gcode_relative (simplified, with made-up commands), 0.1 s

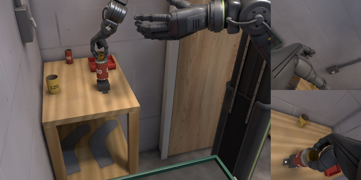R 414 -396 1019, -8 12 -99, 59 -80 -14, 25, tips 12 20 104, 20 58 106, 5 58 105, -8 35 47, -18 34 43. L 477 56 1325, 17 -98 2, -95 -16 28, 81, tips 13 10 103, 18 -89 104, 3 -89 105, -11 -90 102, -24 -88 86. Base. Camera 811 509 1474, -45 -71 -54, -85 53 0

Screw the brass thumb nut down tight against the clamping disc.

T1 G91 G1 X0.0 Y0.0 Z0.0 A0.3 B0.3 C-0.7 S10.4
